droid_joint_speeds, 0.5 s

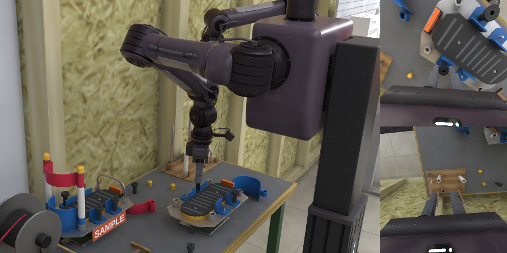R joints 119 56 -123 109 -77 12 140, 467 -271 278, 0 0 -100, 0 100 0, 31. L joints 94 2 -123 106 -58 -5 43, 334 -8 107, 0 0 -100, -51 86 0, 22. Torso joints 782. Base. Camera -336 1147 760, 49 -80 -34, -84 -54 5

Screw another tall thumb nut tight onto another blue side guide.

[0.00, 0.00, 0.00, 0.00, 0.01, -0.01, 0.00, 0.71, 0.16, -0.12, -0.17, 0.02, 0.22, 0.10, -2.11, 1.00, 0.003, 0.000, 0.000, 0.000]
